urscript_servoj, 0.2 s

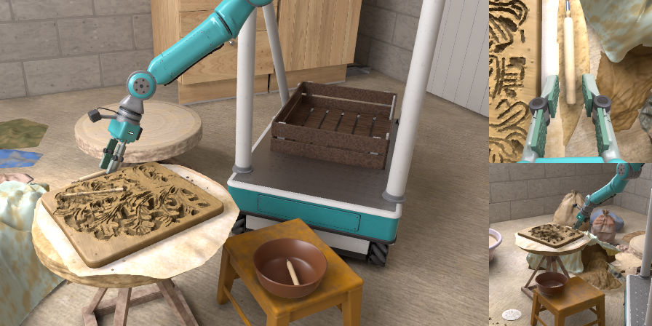R joints 49 29 29 18 -31 -32, 766 -486 441, 42 -25 -87, -51 -86 0, 28. Camera 1721 200 1059, -84 -27 -47, -32 95 3
servoj([0.8610, 0.5005, 0.5100, 0.3147, -0.5354, -0.5591])
rq_move(181)

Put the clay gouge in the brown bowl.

servoj([0.8611, 0.4996, 0.5119, 0.3137, -0.5370, -0.5582])
rq_move(255)
